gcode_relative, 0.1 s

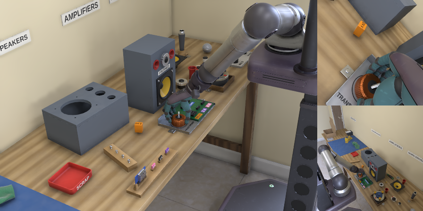R 366 263 825, 0 0 -100, 97 25 0, 48, tips 15 12 125, 21 74 125, 4 76 125, -13 69 121, -28 70 109. Base. Camera -275 1444 1691, 45 -73 -51, -86 -50 -3

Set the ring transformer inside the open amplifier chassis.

G91 G1 X0.0 Y0.0 Z0.0 A0.0 B0.0 C0.0 S34.8
M100 (thumb) 0.4 -12.1 2.0
M100 (index) 0.5 6.5 1.0
M100 (middle) -0.5 5.0 1.0
M100 (ring) -0.4 1.5 0.4
